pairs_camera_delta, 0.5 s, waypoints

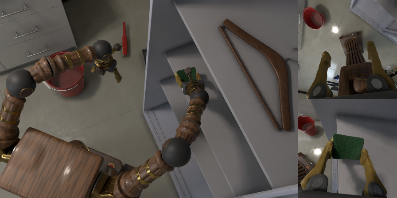R 172 -92 1445, -10 -42 90, 99 -13 6, 74. L -178 -106 1377, -4 34 94, 93 36 -9, 100. Camera 2291, 4 -34 -94

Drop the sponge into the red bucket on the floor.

R: position x=-24 y=-5 z=+1 rotation rx=+2.6 ry=-3.9 rz=-2.4 grip=-1 | L: position x=+2 y=-5 z=+7 rotation rx=-1.5 ry=+2.5 rz=-0.4 grip=-8
